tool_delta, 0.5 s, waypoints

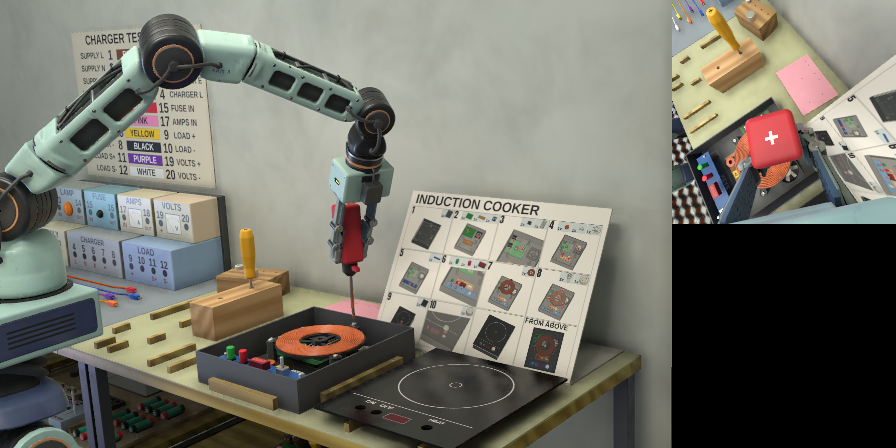R -3 417 1707, -19 91 37, 89 0 46, 41. Base. Camera 613, -1 21 98, 100 7 0

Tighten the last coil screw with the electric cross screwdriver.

R495500508500500500487
